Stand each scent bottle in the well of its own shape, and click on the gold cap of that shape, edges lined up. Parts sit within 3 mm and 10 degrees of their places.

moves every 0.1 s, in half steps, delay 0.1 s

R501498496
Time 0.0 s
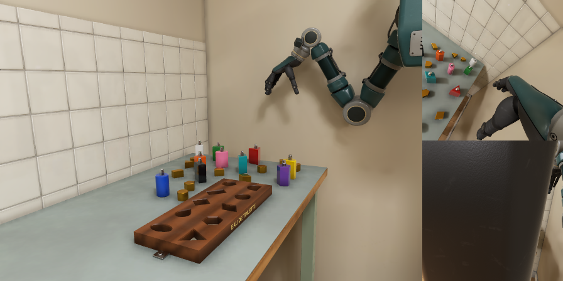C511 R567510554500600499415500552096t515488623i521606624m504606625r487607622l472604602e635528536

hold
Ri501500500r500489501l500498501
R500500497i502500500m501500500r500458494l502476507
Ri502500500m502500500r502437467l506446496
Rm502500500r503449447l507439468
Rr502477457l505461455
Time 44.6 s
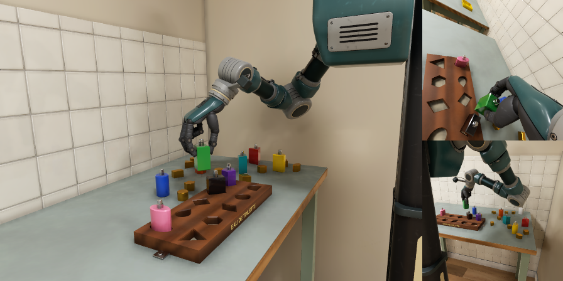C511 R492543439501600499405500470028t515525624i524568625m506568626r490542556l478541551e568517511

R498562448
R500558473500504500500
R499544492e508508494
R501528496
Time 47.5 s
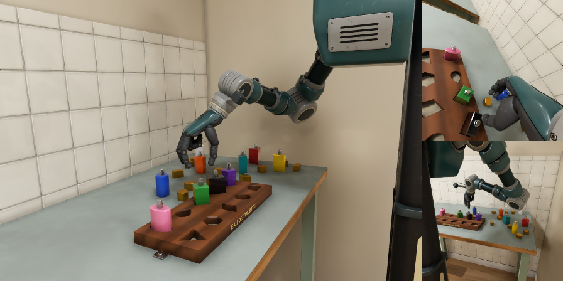C511 R490550451500600500401500486045t515516624i524576625m506576626r490540562l478539555e575517513

R496498608501526498500t500501500r500500502l500500502
R496498608503526500500r500500502
R496500608502528501500l500500502
R496500608500530500500r500500502
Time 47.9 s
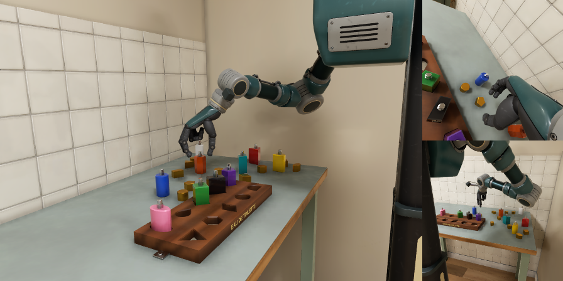C511 R489550475501600500400501505044t515517624i524576625m506577626r490540565l478539558e583511520

R496498608500530500500l501500501
R496498608502530501500l501500501
R496500608502530501500e520474520
R496500608500530500500
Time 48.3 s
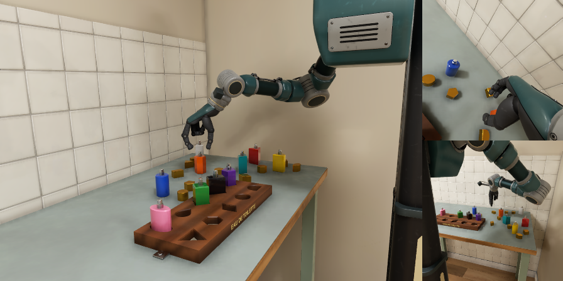C511 R488550496500600499403500525044t515517624i524576625m506577626r490540566l479539559e588508524

R495498610500530500500
R496498608502530501500
R495496607502530501500
R496496608502528501500
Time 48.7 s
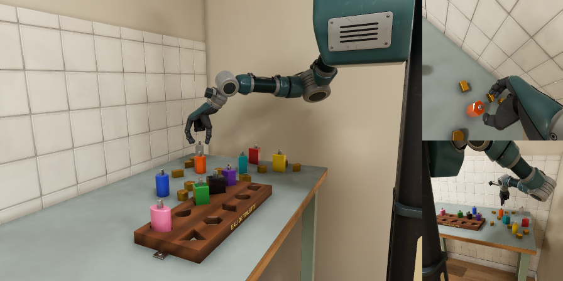C511 R487550520500600499411501545044t515517624i524576625m506577626r490540566l479539559e590504527

R496498608500526500500
R496500608501524498500
R496502608502522501500
R497504604502520501500
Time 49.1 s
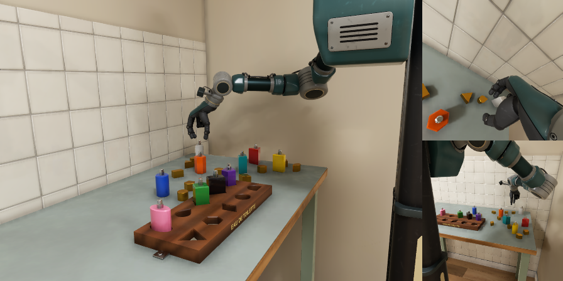C511 R485550544501600499421501562044t515517624i524576625m506577626r490540566l479539559e588502528

R498508591502516501500e476488506
R497514574502512501500
R499518547
R502516523503504500500
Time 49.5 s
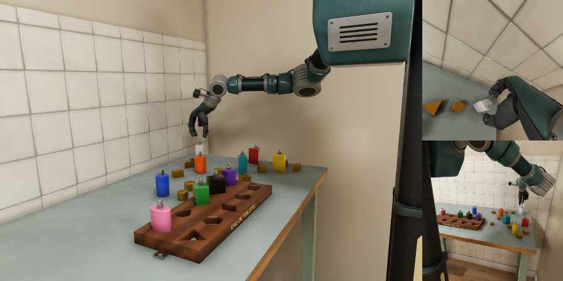C511 R484553564500600499429501571044t515517624i524576625m506577626r490540566l479539559e584500529

R502510507
hold
R501500496500500500500
hold
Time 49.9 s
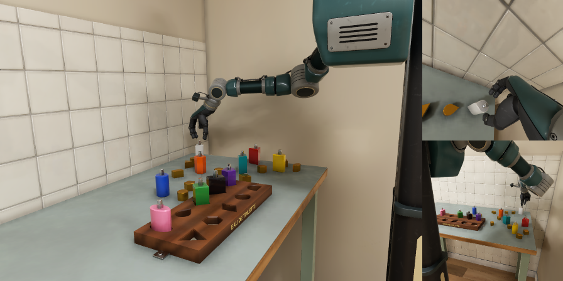C511 R484555567500600500431500572044t515517624i524576625m506577626r490540566l479539559e582500528

R501502496
R500516497
R498534496500498500500
R501546496
R501548496t500503500i500497500m500496500
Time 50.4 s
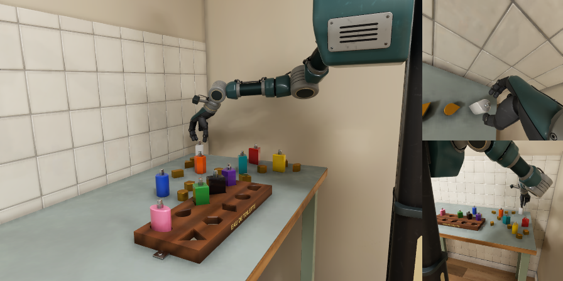C511 R484559567500600499430501572044t515517624i524576625m506577626r490540566l479539559e581501527

R501538496t500509500i500491500m500491500
R501526496t500512500i500488500m500487500
R501512498t500512500i500487500m500487500
Rt500503500i500493500m500499499
